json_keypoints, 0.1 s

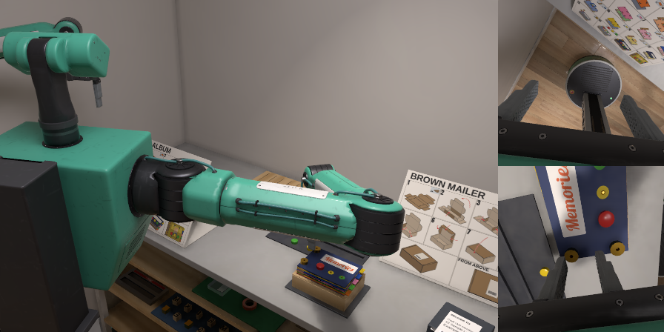R 365 -532 129, 1 -1 -100, -90 43 -1, 38. L 454 212 471, 0 0 -100, 0 -100 0, 110. Base. Camera -703 -573 893, 87 20 -44, 22 -98 0
{"right": {"points": [364.0, -529.8, 248.9, 391.0, -544.0, 129.3, 338.9, -519.1, 128.6]}, "left": {"points": [453.8, 211.5, 590.8, 453.6, 146.6, 470.7, 453.5, 276.6, 470.8]}, "base": [0.0, 0.0, 0.000]}

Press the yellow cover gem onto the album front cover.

{"right": {"points": [414.9, -514.6, 241.0, 441.9, -528.8, 121.4, 389.8, -503.9, 120.7]}, "left": {"points": [454.5, 211.5, 590.4, 454.2, 146.5, 470.5, 454.1, 276.5, 470.4]}}
